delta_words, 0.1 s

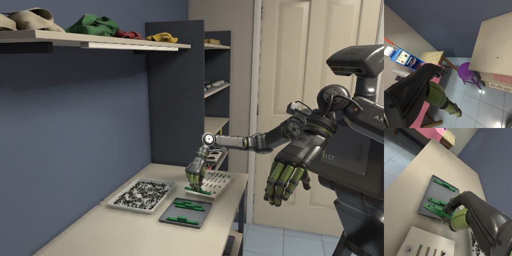R 21 583 1231, -1 100 -1, -53 -2 -85, 7, tips 15 36 124, 24 58 125, 7 59 125, -10 42 56, -22 42 51. L 217 300 611, 0 100 0, 88 0 48, 96, tips 15 12 123, 21 -106 124, 4 -106 125, -13 -107 122, -28 -104 102. Base. Camera 662, 0 24 97, 100 1 0

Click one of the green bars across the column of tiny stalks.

R right 17 down 2 away 48 ccw 4 tipright 1 close 7t501514495i499493498m499493496r500499501l500500500 L right 0 B500500500
